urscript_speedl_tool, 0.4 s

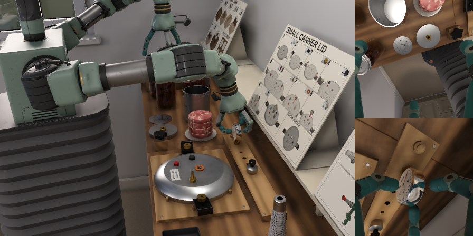R 185 607 1166, 24 97 3, 97 -24 10, 49, tips 0 -32 133, 29 17 133, -28 16 133. L -65 374 1377, 0 100 0, 29 0 -96, 142, tips 0 82 147, 71 -41 147, -71 -41 147. Base. Camera 673, -2 43 90, 100 5 0

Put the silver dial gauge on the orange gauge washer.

speedl(in_tool([0.000, -0.032, 0.078, 0.32, 0.00, 0.00]), a=5) # right
rq_move(167) # right
set_thumb([0.000, 0.000, 0.000]) # right
set_index([0.000, 0.000, 0.000]) # right
set_middle([0.000, 0.000, 0.000]) # right
speedl(in_tool([0.000, 0.000, 0.000, 0.00, 0.00, 0.00]), a=5) # left
rq_move(0) # left
set_thumb([0.000, 0.000, 0.000]) # left
set_index([0.000, 0.000, 0.000]) # left
set_middle([0.000, 0.000, 0.000]) # left
set_base([0.000, 0.000, 0.000])
